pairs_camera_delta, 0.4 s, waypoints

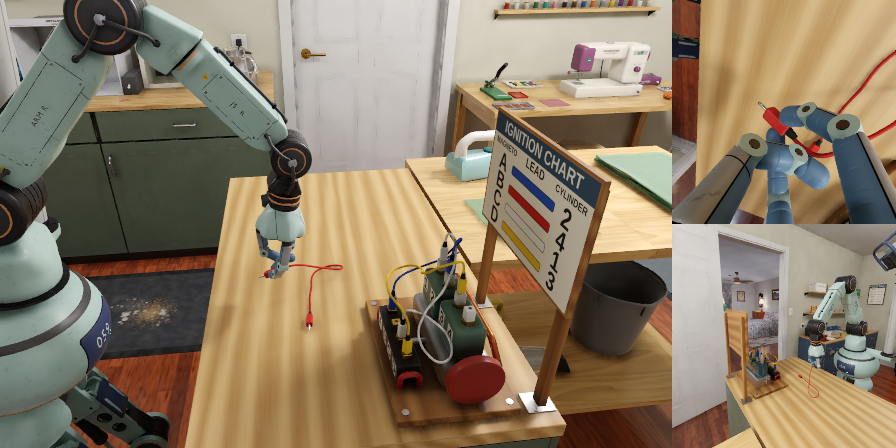R -123 95 989, -16 88 45, 98 17 1, 18, tips 0 28 103, 12 -2 143, -11 -3 142. Base. Camera 1514, -1 -87 -50

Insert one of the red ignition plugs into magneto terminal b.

position x=+66 y=+9 z=-102 rotation rx=-5.6 ry=+10.2 rz=-25.6 grip=+5 thumb thumb_x=+0 thumb_y=+0 thumb_z=+0 index index_x=-26 index_y=-2 index_z=-15 middle middle_x=+26 middle_y=-2 middle_z=-15 | base forward=+0 left=+0 turn_left=+0.0
